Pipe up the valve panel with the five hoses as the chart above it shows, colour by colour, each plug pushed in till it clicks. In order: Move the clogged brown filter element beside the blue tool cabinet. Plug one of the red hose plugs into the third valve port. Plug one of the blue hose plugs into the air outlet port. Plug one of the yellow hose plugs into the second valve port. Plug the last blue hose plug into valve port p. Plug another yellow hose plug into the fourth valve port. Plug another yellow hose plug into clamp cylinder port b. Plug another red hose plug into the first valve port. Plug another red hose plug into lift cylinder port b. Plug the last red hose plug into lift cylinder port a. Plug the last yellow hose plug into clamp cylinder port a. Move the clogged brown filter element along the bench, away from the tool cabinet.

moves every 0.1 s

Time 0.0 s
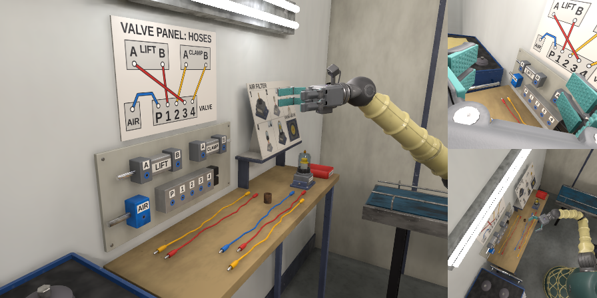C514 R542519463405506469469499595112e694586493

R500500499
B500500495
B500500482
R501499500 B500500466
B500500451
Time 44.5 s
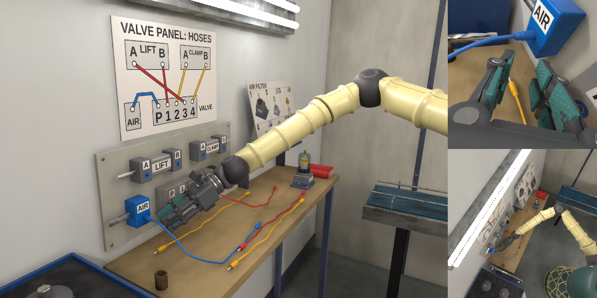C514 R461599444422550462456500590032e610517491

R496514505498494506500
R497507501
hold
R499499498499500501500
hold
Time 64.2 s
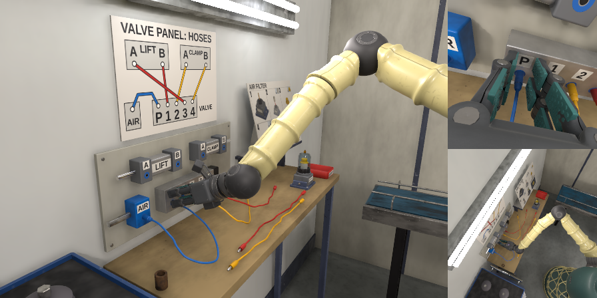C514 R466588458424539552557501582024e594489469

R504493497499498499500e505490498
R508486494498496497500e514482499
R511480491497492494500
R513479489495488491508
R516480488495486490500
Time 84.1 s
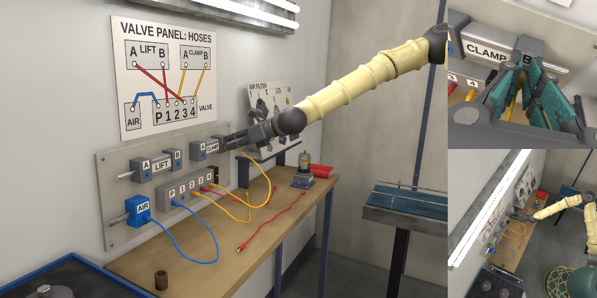C514 R504560514420540545549500587011e657482490

R491500505
R491500505
hold
hold
R495499503
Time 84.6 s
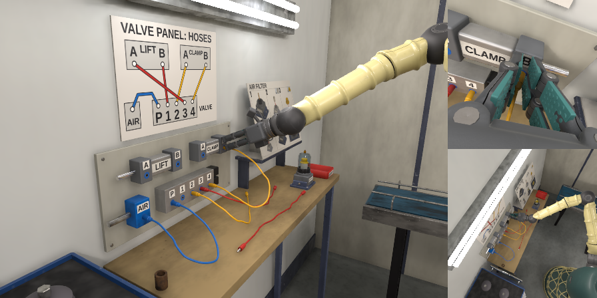C514 R504560514420539545549500587011e656482490

R497499501
R499500499
R501500498
Re501500500
R501499498
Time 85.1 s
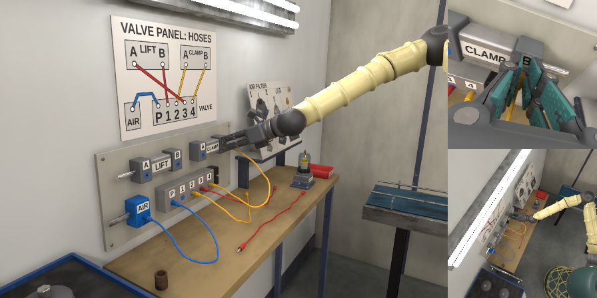C514 R504561514419538545549500587011e657483490

R501499498
hold
R502499499500500500514
R501499499500500500512
R500499499
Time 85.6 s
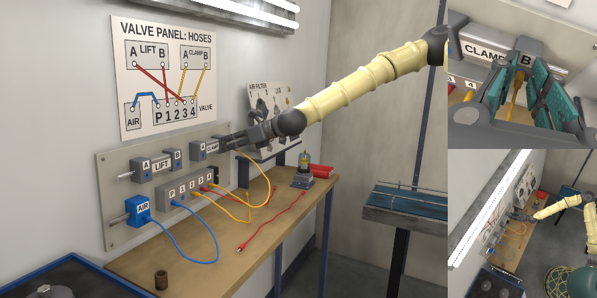C514 R504561514419538545549500587024e658483490

hold
hold
hold
R499499499
hold
hold
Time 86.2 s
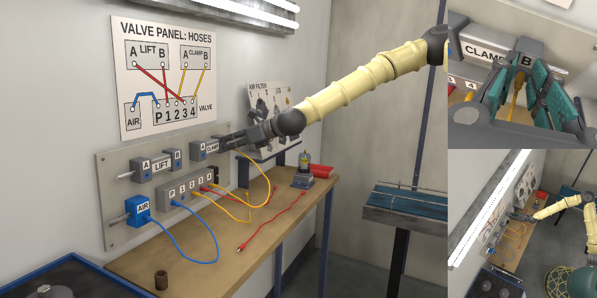C514 R504560514419538545549500587024e657483490

hold
R503493496499499499500
R508486491499497497508
R512480483497492494500
R514479474496488491500e508450466
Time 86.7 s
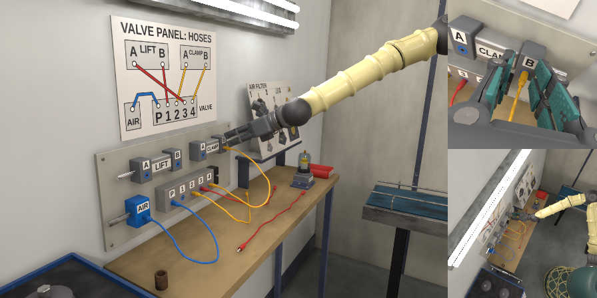C514 R508554509418544537542500591032e661475486

R514485468496487489500
R513494464496486488500
R511505462496485489500
R509513461497485490500
R506522460498484490500
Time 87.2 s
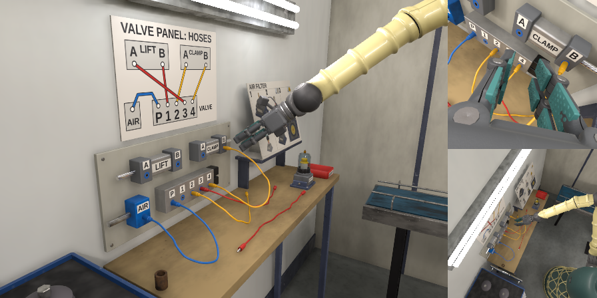C514 R515555489422561513516500599032e658452467

R503527457499482492500
R501531457500481495500
R502535458500481497500
R502537461500482500500
R501537463499481503500
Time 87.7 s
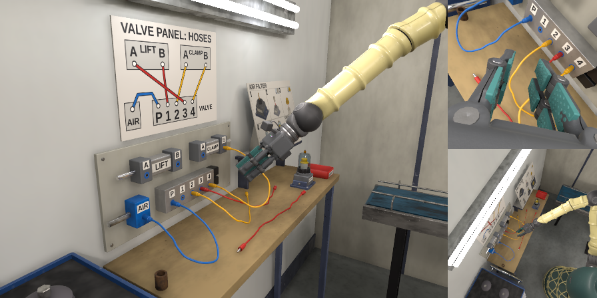C514 R516573467426566487482499598032e654459473

R501538466498482506500
R501538471497483508500
R501537475496484509500
R502535479496485510500e510571537
R502534482496486510500e506566529
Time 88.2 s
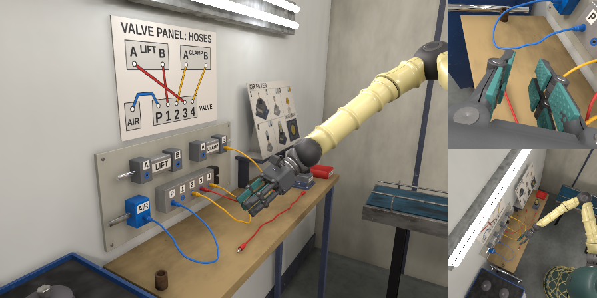C514 R516593452425553460453499588032e658493496

R500534485495487509500e501561523
R500530491495490507500e497547515
R500523495497494505500e499534510
R500512497499497503500
R500504498
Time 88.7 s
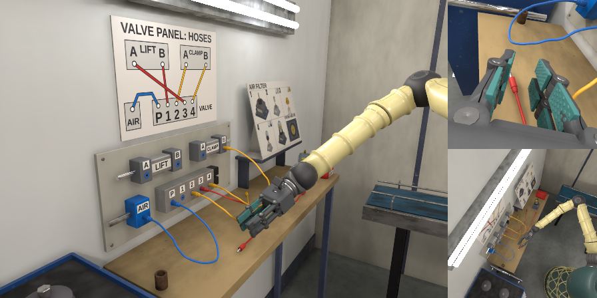C514 R516605448426543448442499581032e658515503

R499501498
hold
hold
R500500500
R499502499500499500497
R497507497
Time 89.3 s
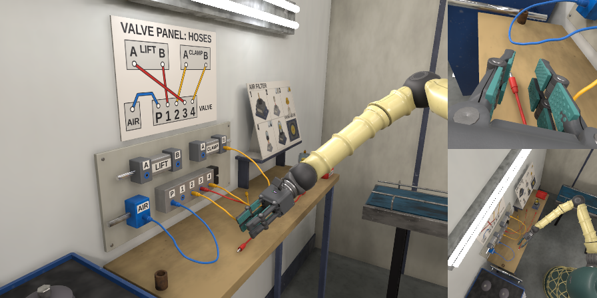C514 R516605448427543447441499581031e657515503

R495513496499500501500
R495516497
R498516499
R499512499
R499508499
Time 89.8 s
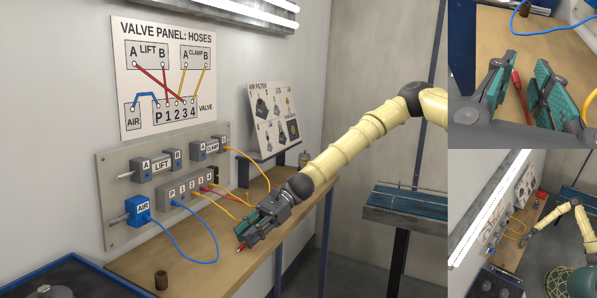C514 R514613446426542447441500581029e654523505

hold
hold
R500500499500500500471
hold
hold
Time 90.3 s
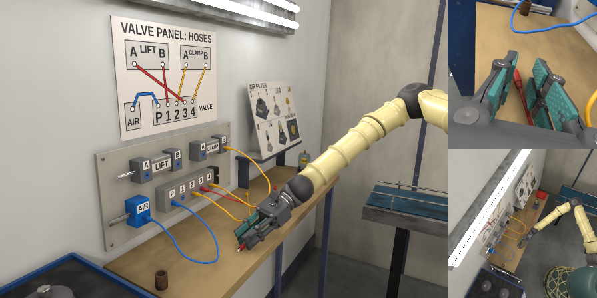C514 R514614446426542447441500581024e654524505

hold
hold
hold
R499493499501503499500
R499487499502506497500
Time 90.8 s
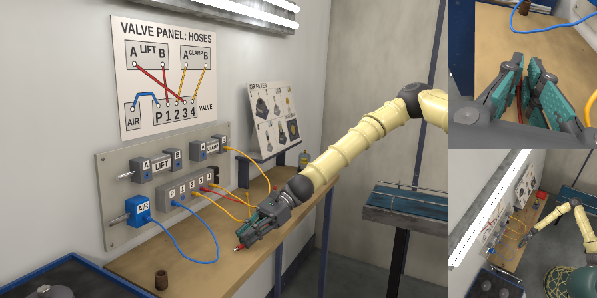C514 R514613446426542448443499582010e655524505

R498481498504509493500
R495478497505512491500
R493477498505514490500
R492476500504516490500
R490477502504517490500
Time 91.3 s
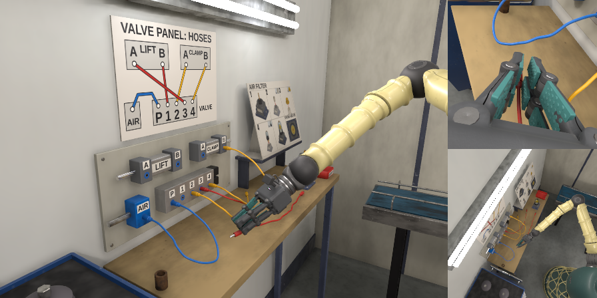C514 R511602447424557470463500593010e651505500

R488477503503517491500
R485477505502517492500
R482478507501518494500
R480480509500519497500e481484489
R478483510500519499500e482497495
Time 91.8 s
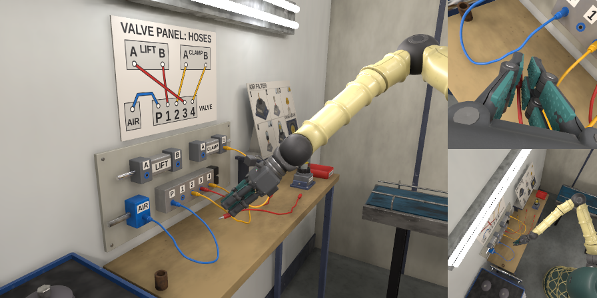C514 R502590450426567497496500600010e641489491

R478486512501519502500e484510501
R478489513501519505500e485518505
R479492513501518508500
R480495512502517510500
R480498511504517511500
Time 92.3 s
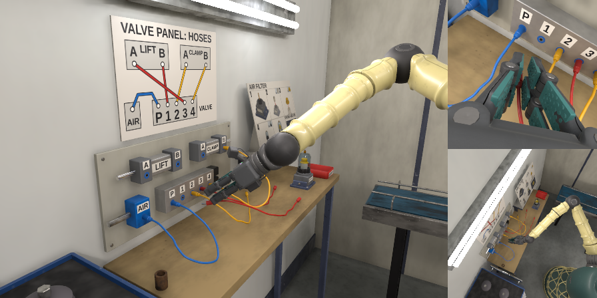C514 R491585457423560523529500596010e632497492

R481500511505516511500
R482503510505516510500
R484504511505514510500
R485505509504510508500
R487505508503506505500
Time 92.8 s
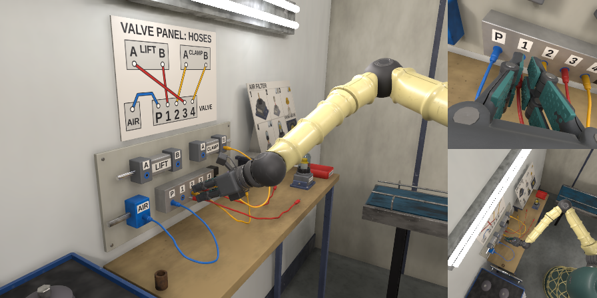C514 R481586463423543547553501585010e618507491

R492504503502503502500
hold
hold
hold
hold
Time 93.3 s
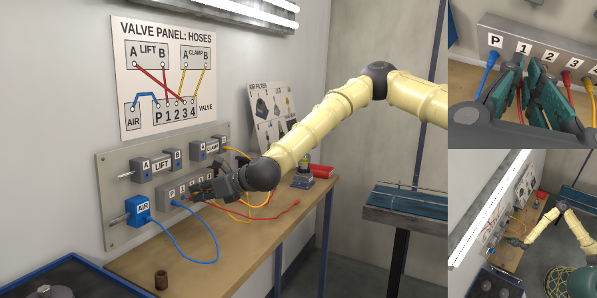C514 R479587463424541550555500584010e615508491

hold
R499500500500501500500
R497501501500503500500
R496501501500505500500
R495501500500505500500
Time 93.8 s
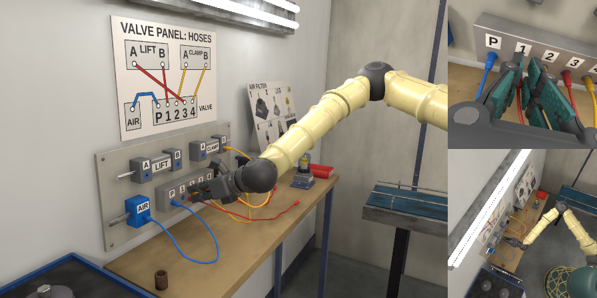C514 R478588464426541553558500581010e612508489

R495501500500504500500
R495500502
R495499502500501500500
R496499502
R495500501
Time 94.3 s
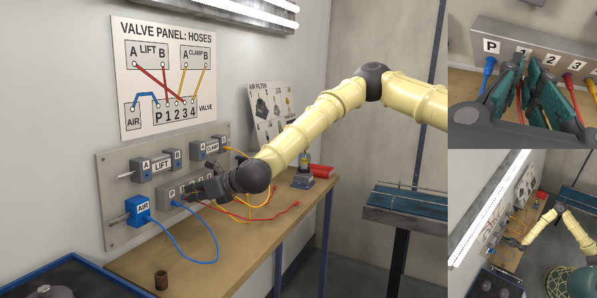C514 R475588465428541556561500579010e609509488

R495500502
R494500503
R494500504
R494500504
R493500504
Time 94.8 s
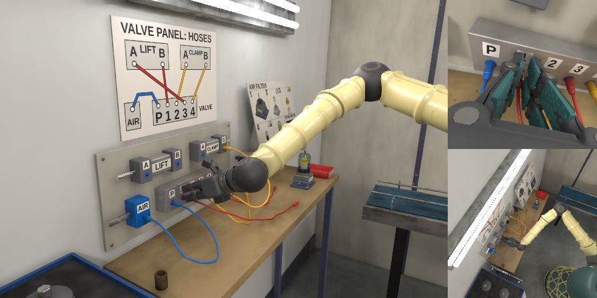C514 R473588466428542556562500579010e608509487

R492500505
R492500505
R493500505
hold
R493500505
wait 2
R495500504
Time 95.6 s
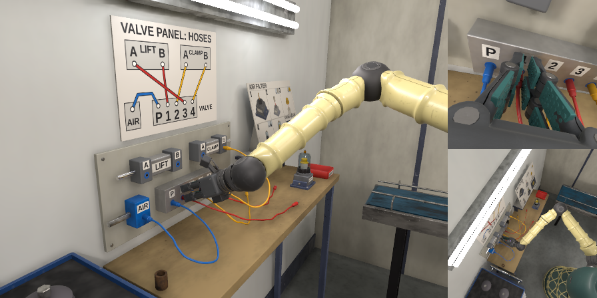C514 R473588466429543556562500579010e607509487

R497500502
R499500501
R501500499
R502500500
hold
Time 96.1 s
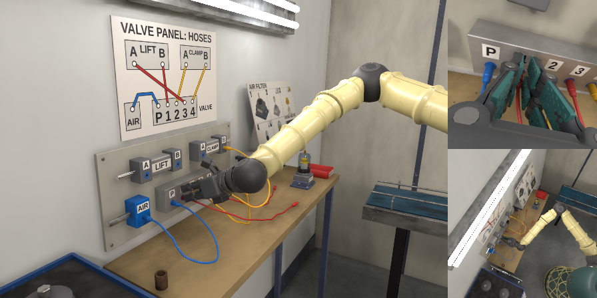C514 R473588466428541556561500579010e608509488

hold
R501500500500500500515
R500500501500500500514
hold
hold
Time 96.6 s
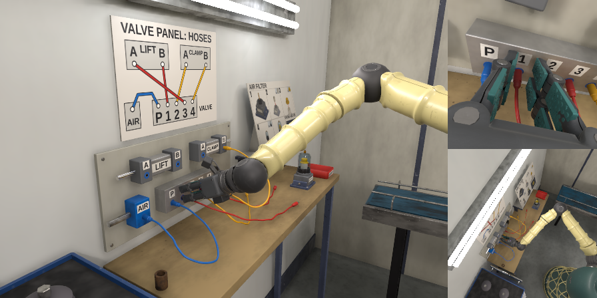C514 R473588467428541555561501579024e608509488

hold
R499499498
hold
hold
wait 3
R501500500
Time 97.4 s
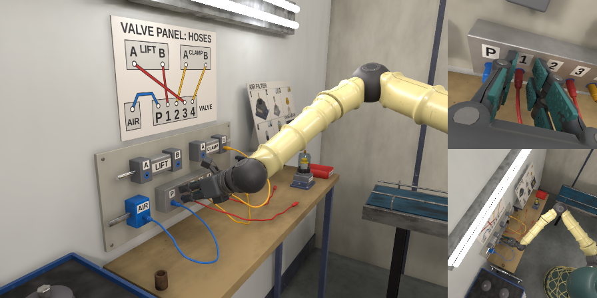C514 R473588466428541556561501579024e608509488

hold
hold
hold
R506495496500501499500
R515491493499502498508
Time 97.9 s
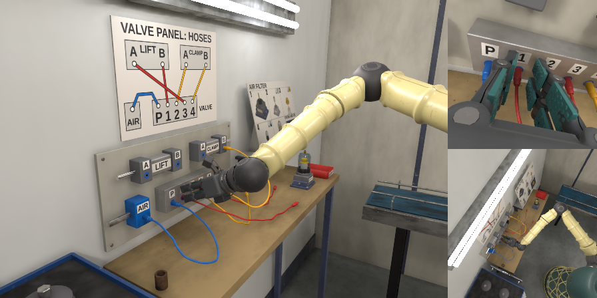C514 R475587465429542556562500579024e609509488

R526484490497506497500
R534480488495509495500
R540478491494512493500
R545479497492514492500
R548480503492515492500
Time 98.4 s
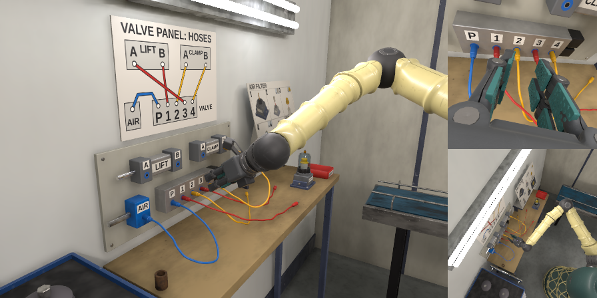C514 R496576462445555563576501565032e618499488

R549482508492515493500
R549484513493516494500
R548486517494516495500
R548490519495515496500
R547492522496515498500
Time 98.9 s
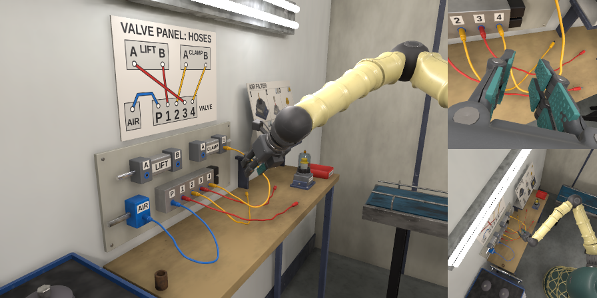C514 R522569471468566568591501542032e636494492

R547496524498516498500
R547499527500516499500
R545503528501515499500
R543507530503515500500
R540513532505516500500
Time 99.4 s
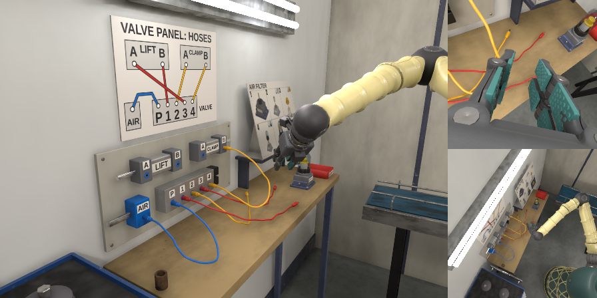C514 R547570487488565575599501515032e655497497

R535518532506516500500
R530526532507516499500
R525532532509516499500
R517538529510516499500e475503499
R509543525511515498500e456491492
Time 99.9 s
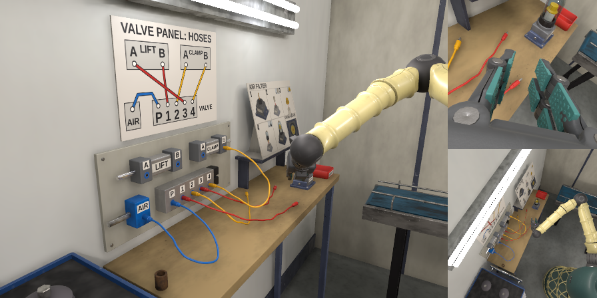C514 R560587505512553584599500486032e654503499

R502543520511514497500e445495490
R498540516510512497500e449509494
R496532512506508498500e463515497
R497522507503504499500
R498510502502502500500
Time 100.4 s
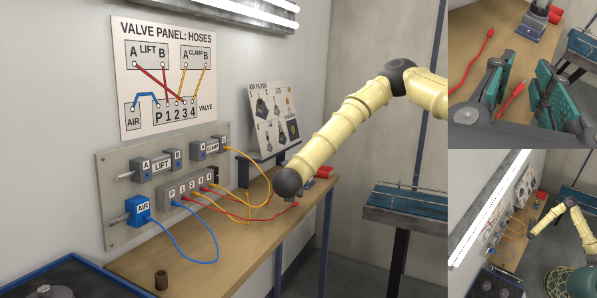C514 R559604512527541587595500470032e633506496

hold
hold
hold
R502506502499500500496
R503513503
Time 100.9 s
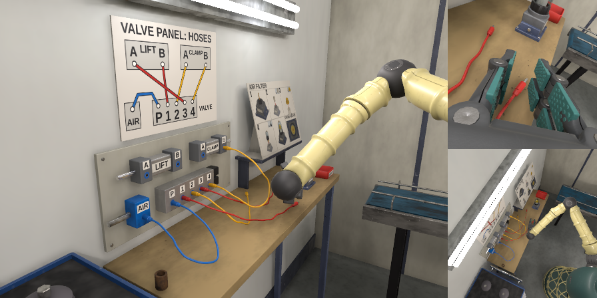C514 R559606512528542587595500470028e632507496

R504518503
R504518503
R502514502499500499500
R501509500
R500504499
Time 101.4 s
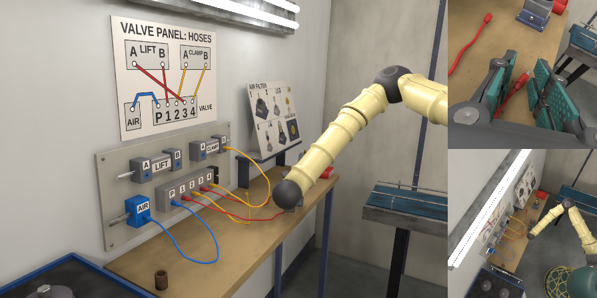C514 R561613513528542586595499470028e630511497

hold
hold
R500500499500500500472
hold
hold
R499500500
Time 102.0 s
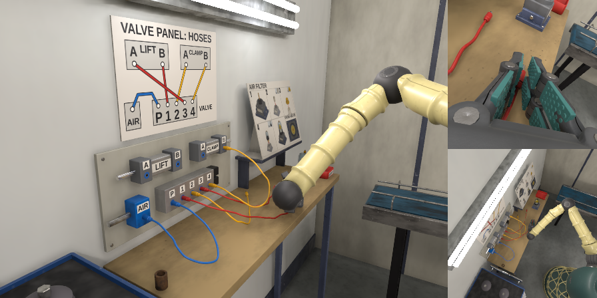C514 R561614513528542586595499470010e630511497

hold
hold
hold
hold
R500491499499498501500
R500481499498497501500
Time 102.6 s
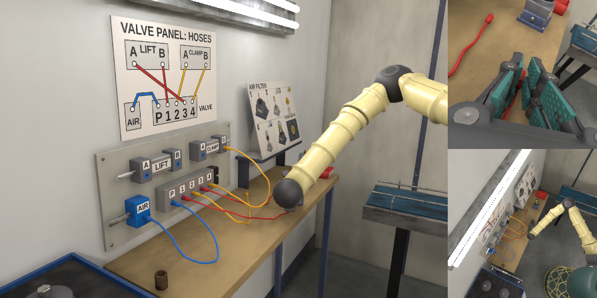C514 R560611513526543586596499472010e631510497

R499467500496494502500
R498457499493490502500
R496451498491487502500
R494449496490486502500
R490449494491486501500
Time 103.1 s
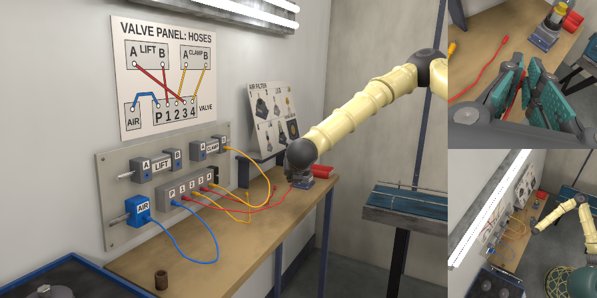C514 R558587512507556582600499492010e653499498

R486450491492486500500
R482452488492486500500
R479455485493485500500
R475460482495485500500
R470463478496485499500
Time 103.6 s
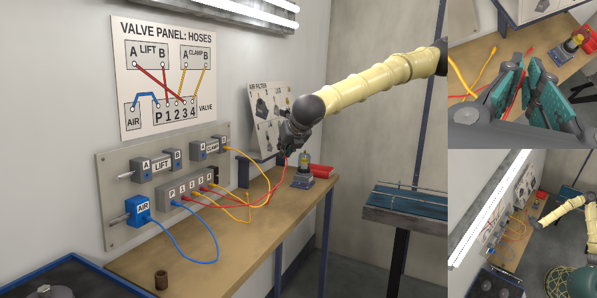C514 R547563504486566574598499520010e666490494

R465469475497485499500
R462474472498485500500
R460480471500486501500
R459485469501485501500
R458491468502485502500
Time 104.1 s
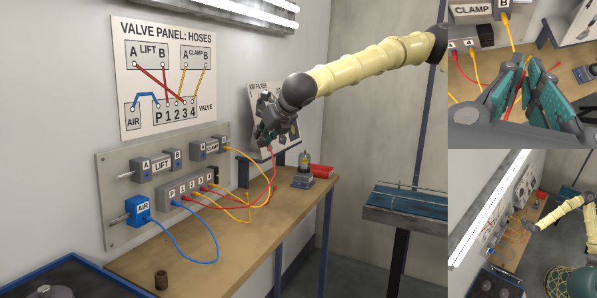C514 R526551488467567566589499546010e656482489

R456495468504485503500
R456500468505485504500
R456503468505484505500e470502496
R457507469506484506500e470506498
R457510470507485507500e469507497
